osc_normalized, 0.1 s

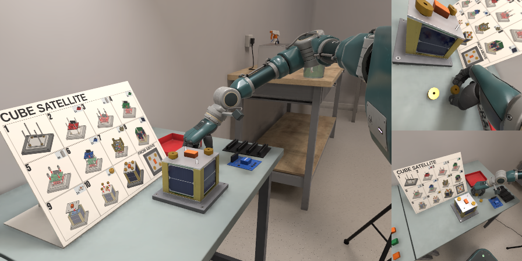R 512 -256 15, 1 0 -100, 77 64 1, 30, tips 15 24 124, 23 69 125, 6 69 125, -10 40 65, -22 40 58. Base. Camera 269 620 420, 26 -91 -31, -96 -27 -1

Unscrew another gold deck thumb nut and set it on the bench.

[0.002, -0.002, 0.034, 0.001, 0.003, -0.014, 0.37, 0.001, 0.025, -0.003, 0.000, 0.000, 0.000, 0.000, 0.000, 0.000, 0.000, 0.000, 0.000, 0.000, 0.000, 0.000, 0.000, 0.000, 0.000]
